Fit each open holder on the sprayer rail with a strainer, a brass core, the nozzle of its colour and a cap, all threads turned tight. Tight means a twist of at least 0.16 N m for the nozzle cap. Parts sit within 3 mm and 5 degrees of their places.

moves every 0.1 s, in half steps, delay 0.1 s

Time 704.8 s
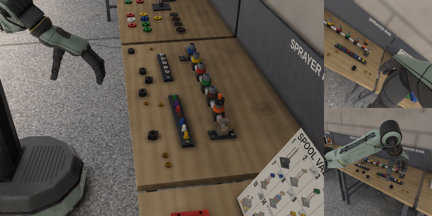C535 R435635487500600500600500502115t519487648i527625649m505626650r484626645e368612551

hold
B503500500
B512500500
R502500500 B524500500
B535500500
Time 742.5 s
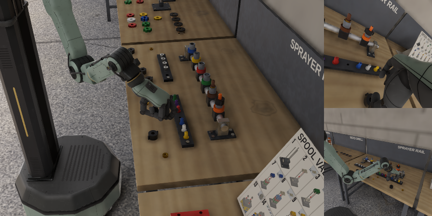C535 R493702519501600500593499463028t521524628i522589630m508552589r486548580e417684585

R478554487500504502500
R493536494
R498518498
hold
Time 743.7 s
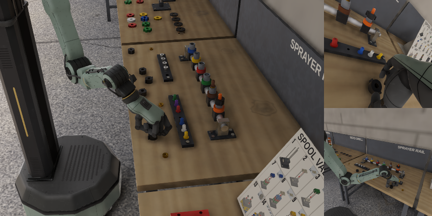C535 R489716516500600500592500460026t522525629i522588630m508552589r486548580e411687589

R500520500t500504500i500495500
R500512500t500503500i500495500
R500506500i500495500
Rt500498500i500499500
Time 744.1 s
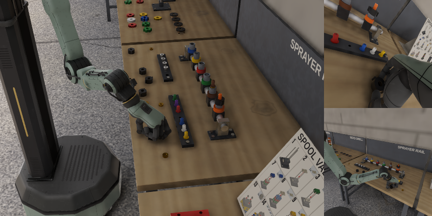C535 R489720516500600500592500460019t522529629i523582630m508552589r486548580e411688590

Rt500500499i500498499m500500499r500500499
Rt501504498i501496498m500500496r500500496
Rt501507498i501495498
Rm500500496r500500496
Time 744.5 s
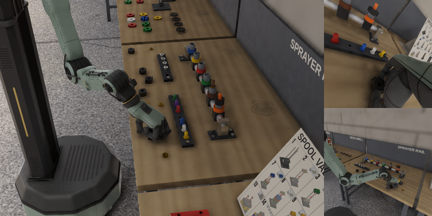C535 R489720516500600500592500460017t523530628i523580630m508552587r486548577e411688590

Rt500506499i501493498m500500496r500500497
Rm500500496r500500497
R500498500i501492498m500500496r500501497
R500488500t500506498m500500496r500501497
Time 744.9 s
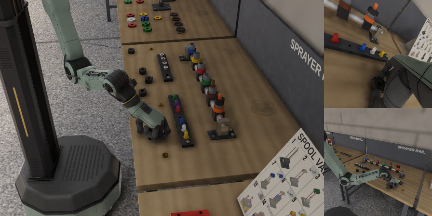C535 R489720516500600500592500460016t522531628i523580630m508552582r486548573e411688590

R502472502
R508446508500498500500m500500497r500501497
R519426515500496500500
R535420524500494500500m500501498r500501498
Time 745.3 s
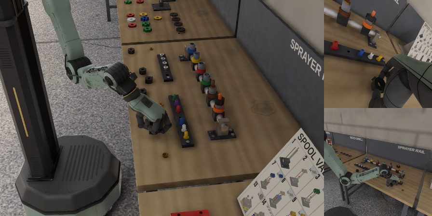C535 R490714517500600500592500461016t522531628i523580630m508552578r486550570e412687589

R551424536500492500500r500501498
R562432545500490502500
R567442548502488500500
R572450551502488500500
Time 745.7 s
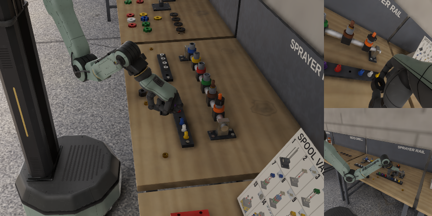C535 R502695526500600499594500467017t522531628i523580630m508553577r486551567e420683586

R576458554500488500500
R577464557500486500500
R577468557500486498500
R579472557500486498500
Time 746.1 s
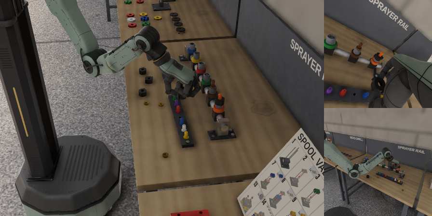C535 R519687538500600500597500477017t522531628i523580630m508553577r486551567e432677586

R579478557500486498500
R581482557500486500500
R579486557500488500500
R572492553500488498500
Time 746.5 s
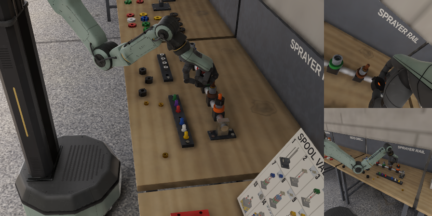C535 R536682551499600500599501487017t522531628i523580630m508553577r486551567e443671588

R562498545500490498500
R540502530500492498500
R523506517
R509506506
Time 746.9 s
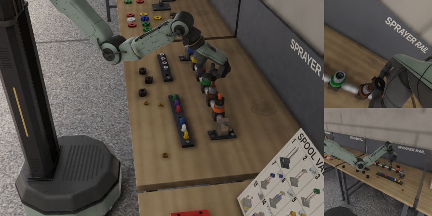C535 R548682559499600500600501494017t522531628i523580630m508553577r486551567e450666591

hold
R500500500
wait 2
R500506500
R502512500
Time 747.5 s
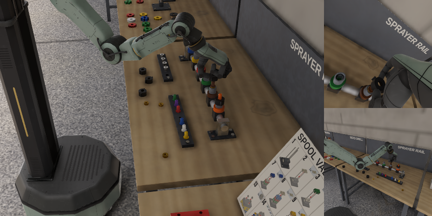C535 R549683560500600500600500494017t522531628i523580630m508553577r486551567e451666592

R502518500
R500520502
R500522502
R500520500
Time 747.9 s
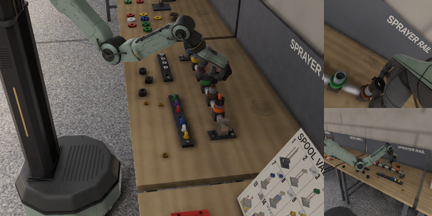C535 R549685560500600500600500494017t522531628i523580630m508553577r486551567e450667592

R500518500
R500518500
R500516500
R500514500
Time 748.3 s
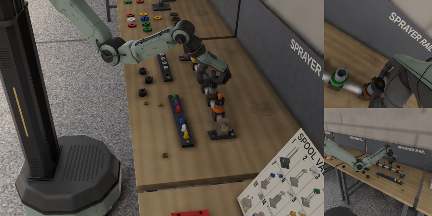C535 R549690560500600500600500494017t522531628i523580630m508553577r486551567e449668593

R500510500
R500506500
hold
hold
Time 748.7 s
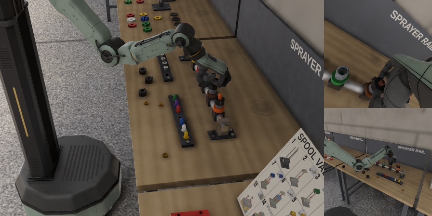C535 R549693560500600500600500494017t522531629i523580630m508553577r486551567e448669593

hold
R500500500500498500500t501503499i501496499
Rt501500500i500499500
R500500500500498500500t500499500i500501500
hold
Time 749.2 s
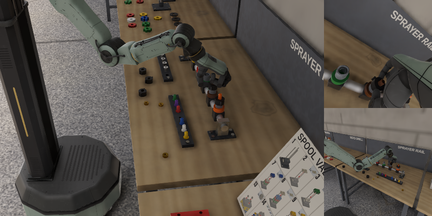C535 R549693560500600500600500495017t523531629i523581631m508553577r486551567e448669593

Rt500499500i500501500
Rt500498500
R498498500500502500500t499494500i499505500m500500501r500500501
R498496498t499491502i499510500m500499506r500498506
R495490497t495490508i497512506m500500507r500497508
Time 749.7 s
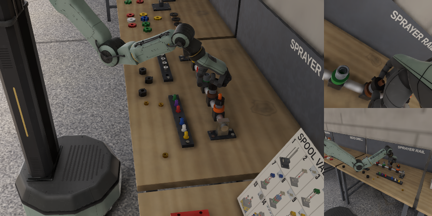C535 R549692560500600500600500494024t522526629i522585631m508553577r486551568e448669593

R491484496t495490513i497510511m500500507r500497508
R487484495t498491515i498509516m500500507r500500506
R487486493t502492511i500504512m500500506r500500504
R485488493t503489507i500508507
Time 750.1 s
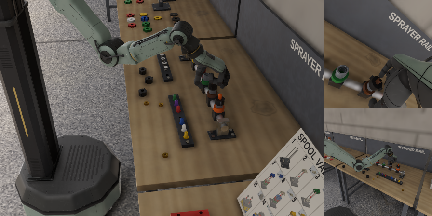C535 R547689559501600500600499494044t518513644i519600645m508552587r486548577e448669592

R484490490t503491503i500508503r500500502
R482494490t503494501i500507501
R477498491
R473498492t498500500
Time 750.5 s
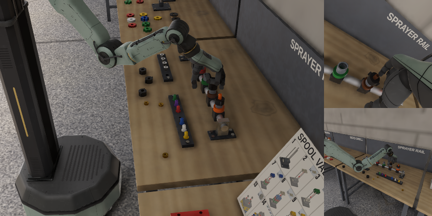C535 R543688557500600500600500494058t522504649i519608650m508553589r486548580e446670591

R473498494t497500500
R474500496
R476500499
R475500502
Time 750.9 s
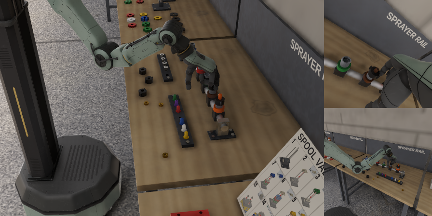C535 R537688555501600500600499494059t520504649i519610650m508553589r486548580e443672591

R472500508
R471500520
R474500531i501496501
R486502542i502497501
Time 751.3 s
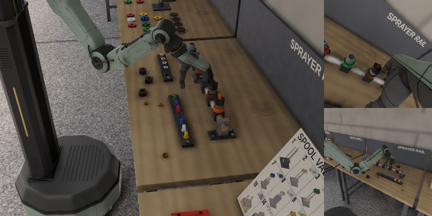C535 R531687557501600500600499493059t520504649i518610650m508553589r486548580e439676592

R502502546i503498501
R517502543
R527502533i502502500
R537500519
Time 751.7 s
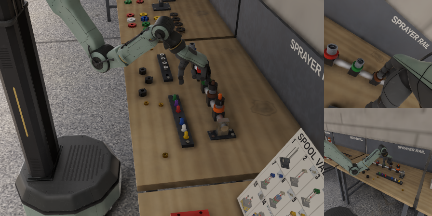C535 R532688566500600500600500494056t520503649i520605651m508553589r486548580e438678597

R542500503500500500500i501504499
R540500488i500505499
R532500475i499506499
R517500463
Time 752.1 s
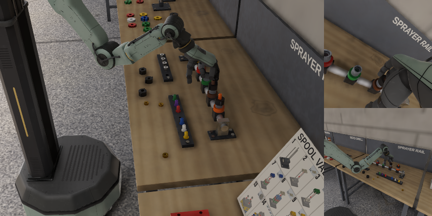C535 R540688566500600500600500494058t520503649i521607650m508553589r486548580e443675597

R503500458i498503499
R491500459
R477500464i498500500
R466500476i498499500
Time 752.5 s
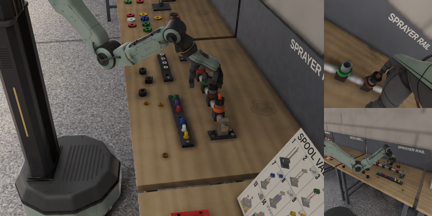C535 R540688558500600500600500494060t520504649i520612649m508553589r486548580e444671592

R459502491i499497501
R461500508i499496501
R465502521i500495501
R476502534i501494501
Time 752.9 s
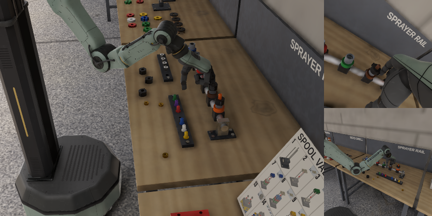C535 R532688556501600500600499494060t520503649i517612649m508553589r486548580e440675592

R490502543i502495501
R506500546i503497500
R519500541
R530502529i502502500
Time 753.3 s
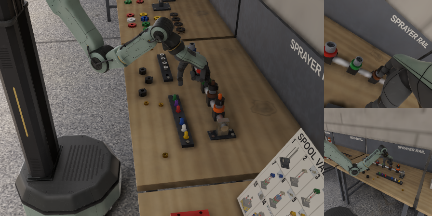C535 R531688564501600500600499493056t520503649i519605650m508553589r486548580e437678596

R539502519i501504500
R541500501i501505500
R538500484i500505500
R529500470i500506499
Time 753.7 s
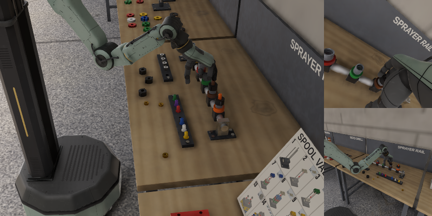C535 R539689567500600500600500494056t520504649i521605650m508553589r486548580e441676597

R515500460i499505499
R499500459i498504499
R488500460
R480500469i498500500
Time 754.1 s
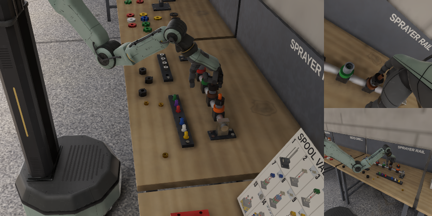C535 R541689559500600500600500495060t520504649i521612649m508553589r486548580e444672593

R476500480i498498500
R476500490i499497500
R478500499i499496501
R480502506i499495501
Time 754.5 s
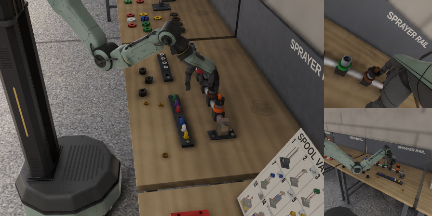C535 R537689556501600500600499494061t520503649i519614649m508553589r486548580e442673591

R482500508i500491501
R484500509i501488502
R484500509i502485502
Ri503482503
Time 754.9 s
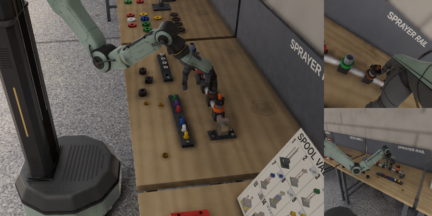C535 R534689556501600500600499494064t520503649i517619648m508553589r486548580e440675592

Ri504479503
R490500506i504477503
Ri504475503
Ri505474502
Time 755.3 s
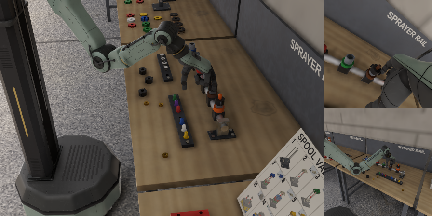C535 R534689556501600500600499493063t520503649i517619648m508553589r486548580e439675592

Ri505472502
Ri505472502
Ri505472501
R492500508i505471501
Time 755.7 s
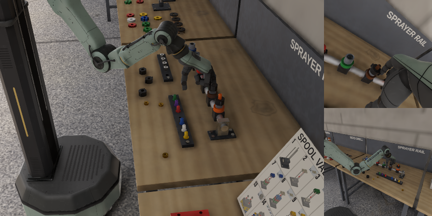C535 R534689556501600500600499493061t520503649i518615649m508553589r486548580e439675592

R500500502i505470501
R507500495i505470501
R508498492i504472500
R507492489
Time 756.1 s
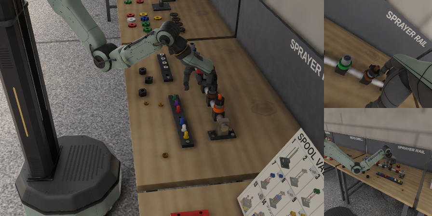C535 R536689555501600500600499493058t520503649i520607650m508553589r486548580e441674592

R502480492
R494466499t500501500i499491499
R491454510t500505500i498506500
R491454521t500507499i497517500
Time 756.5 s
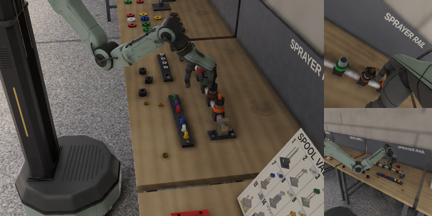C535 R536683554500600500600500494048t520504649i522588650m508553589r486548580e443671590

R485464548500498502500t500509495
R475476574t501511487
R465490591500496500500t502511482i500502500
R461498598t502509485
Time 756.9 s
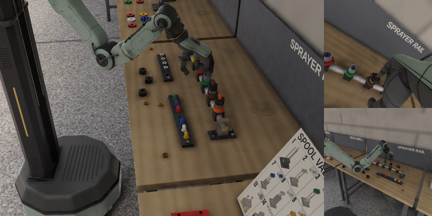C535 R533677563500600500600500495044t520515644i520604650m508553589r486548580e443673593

R461506598502496502500t502508492
R464510596502496502500t501507497
R464516596
R463520598502496500500t500505500
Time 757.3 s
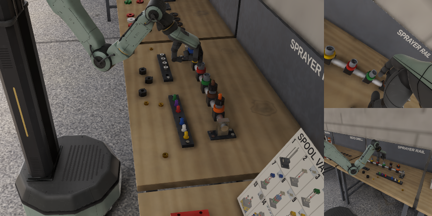C535 R523678587501600499600499497032t523527629i520605650m508553589r486548580e437681604

R464522596t500501500i500498500
R464526594502496502500t500503499i500493500m500500499r500500498
R465530592502496502500t500493500i500497500m500500501r501500500
R465534591t500497500i500496494r500500501
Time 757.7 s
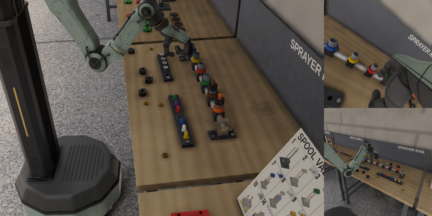C535 R516682605501600499600499499029t522530629i520602650m508553589r486548580e429688615

R466540589502496500500t500501500i500495488m500500501r500500501
R466546587t500506500i502492484
R469556581i502491486
R473564572500498500500i502491492
